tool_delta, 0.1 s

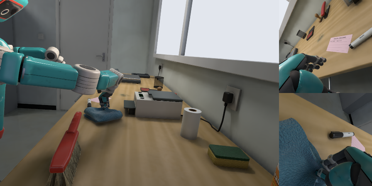R -139 264 761, 13 98 -13, -69 18 70, 0, tips 10 24 82, 14 32 83, 3 29 82, -9 30 81, -18 30 72. L -356 184 936, 4 100 4, -81 6 -59, 63, tips 10 8 81, 14 -68 82, 3 -70 83, -9 -70 81, -18 -67 68. Camera 287, 2 22 97, 100 -9 0

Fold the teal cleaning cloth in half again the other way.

R500500498t508539465i496475482m501490492r501499499l500500500 L500500500500500500500t500499500i500499500m500500500r500500500l500500500
